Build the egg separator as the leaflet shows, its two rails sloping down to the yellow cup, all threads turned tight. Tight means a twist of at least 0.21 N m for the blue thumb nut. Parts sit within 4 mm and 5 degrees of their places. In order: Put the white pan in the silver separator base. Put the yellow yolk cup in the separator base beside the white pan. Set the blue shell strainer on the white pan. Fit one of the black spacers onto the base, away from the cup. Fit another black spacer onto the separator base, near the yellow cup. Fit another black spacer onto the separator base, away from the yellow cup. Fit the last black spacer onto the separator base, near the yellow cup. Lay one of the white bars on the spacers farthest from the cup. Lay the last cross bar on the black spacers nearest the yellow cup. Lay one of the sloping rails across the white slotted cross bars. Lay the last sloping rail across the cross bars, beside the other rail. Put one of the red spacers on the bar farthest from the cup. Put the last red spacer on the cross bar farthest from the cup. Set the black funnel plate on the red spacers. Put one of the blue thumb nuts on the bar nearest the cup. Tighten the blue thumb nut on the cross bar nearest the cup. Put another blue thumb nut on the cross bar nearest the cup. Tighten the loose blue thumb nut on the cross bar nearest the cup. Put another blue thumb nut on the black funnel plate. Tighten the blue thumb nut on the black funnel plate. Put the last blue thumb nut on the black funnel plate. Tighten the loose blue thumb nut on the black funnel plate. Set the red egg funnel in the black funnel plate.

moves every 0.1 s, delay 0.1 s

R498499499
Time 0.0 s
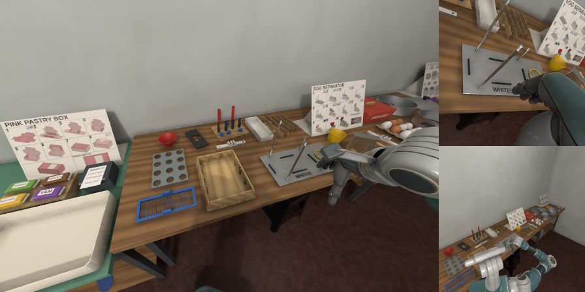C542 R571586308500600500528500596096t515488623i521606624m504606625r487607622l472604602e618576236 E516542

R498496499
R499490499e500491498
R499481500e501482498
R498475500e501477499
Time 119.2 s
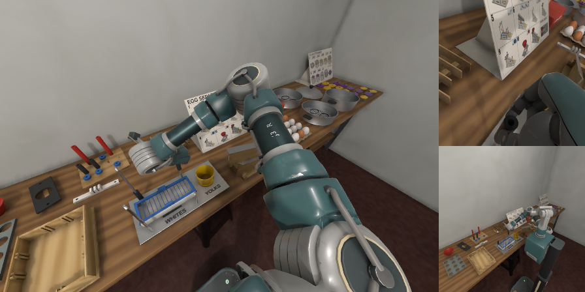C545 R452622346478595522564498577004t515534624i516562625m506545563r490543556l478542551e516540337 E465545

hold
hold
R500513499500501500500
R500525500
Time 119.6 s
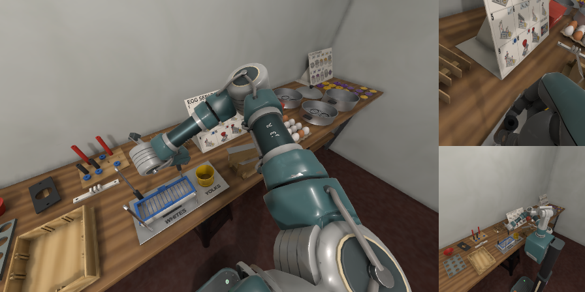C545 R453622346478595522564498577004t515534624i516562625m506545563r490543556l478542551e516540337 E465545

R500529499
R499523499
R500518498
R500514499
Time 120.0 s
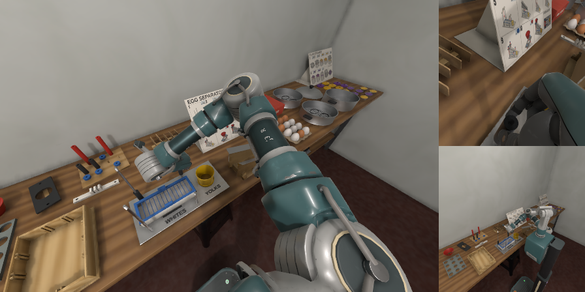C545 R453632346478595522565498576004t515534624i516562625m506545563r490543556l478542551e514546338 E465545

R500510499
R500509499
R500509499
R500509499
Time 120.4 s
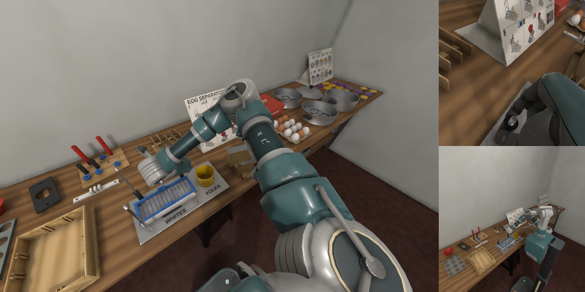C545 R453637346478595522565498576004t515534624i516562625m506545563r490543556l478542551e513550338 E465545

hold
hold
hold
Rt501508498i501491498
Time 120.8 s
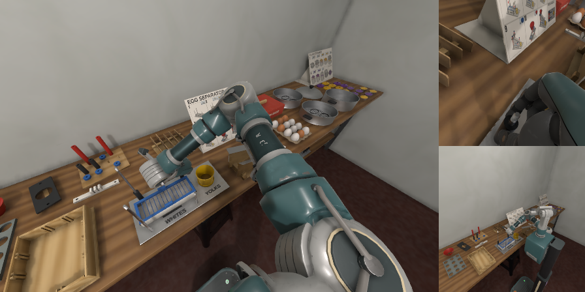C545 R453639346478595521565498576005t515533624i516562625m506545563r490543556l478542551e512551338 E465545

Rt500501500i500499500
Rt500499500i500501500
Rt500499500i500502500
Rt500498500i500502500
Rt500498500i500503500
R499500498t500492500i500506500m500498503r500498504l501498502
Rt500493500m500497505r500499504l500499503
Rt500496500m500498507r500498507l501498506
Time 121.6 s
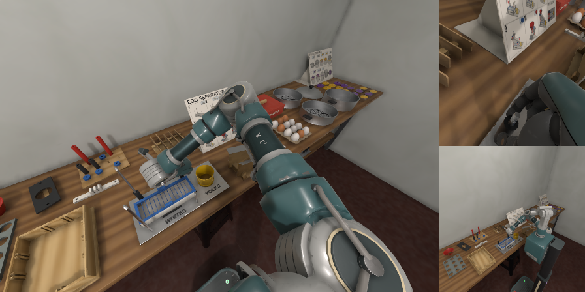C545 R453639346478595521565498576012t515528625i516567626m506544564r490542556l478541551e512551338 E465545

Rm500500506r500500504l500500504
Rm500501505r500500503l500500502
Ri499500500m500500502r500500502l500500502
Rm500501502r500500502
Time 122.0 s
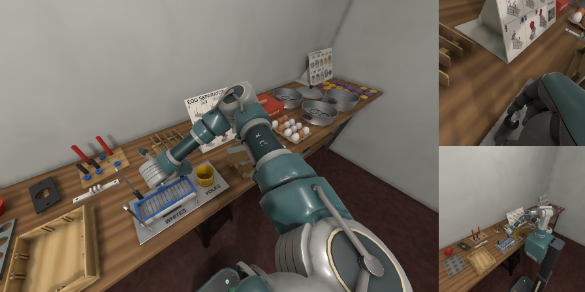C545 R453639346478595522565498576017t515524625i516570626m506542572r490541563l478540557e512551338 E465545

Rr500500502
R500498499l501500501
R501497498m500501501r500499501
R503488496
R505474493r500499501l500499501
